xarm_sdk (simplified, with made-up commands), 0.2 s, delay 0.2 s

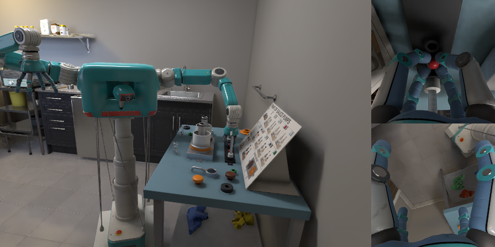R 328 -332 339, 0 0 -100, 0 100 0, 126, tips 0 -73 123, 72 0 123, 0 72 123, -72 0 123. L 304 604 24, -23 7 -97, 37 -92 -16, 13, tips 0 13 123, 13 0 123, 0 -13 123, -13 0 123. Base. Camera 1378 62 500, -93 24 -29, 24 97 4
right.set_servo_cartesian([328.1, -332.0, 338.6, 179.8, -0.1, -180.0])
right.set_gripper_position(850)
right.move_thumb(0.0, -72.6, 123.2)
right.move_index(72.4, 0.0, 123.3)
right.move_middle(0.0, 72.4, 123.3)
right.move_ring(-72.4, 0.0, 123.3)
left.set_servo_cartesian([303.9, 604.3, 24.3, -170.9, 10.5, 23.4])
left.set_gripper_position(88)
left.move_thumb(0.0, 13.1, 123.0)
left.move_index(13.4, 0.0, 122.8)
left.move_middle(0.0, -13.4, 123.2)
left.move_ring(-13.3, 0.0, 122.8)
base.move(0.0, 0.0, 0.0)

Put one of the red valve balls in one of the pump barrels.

right.set_servo_cartesian([327.8, -332.4, 338.6, 179.8, -0.1, -180.0])
left.set_servo_cartesian([304.1, 604.4, 59.1, -170.9, 10.5, 23.4])
left.set_gripper_position(0)
left.move_thumb(0.0, 3.3, 118.2)
left.move_index(0.8, 0.0, 116.6)
left.move_middle(0.0, 1.0, 115.9)
left.move_ring(-0.7, 0.0, 116.2)
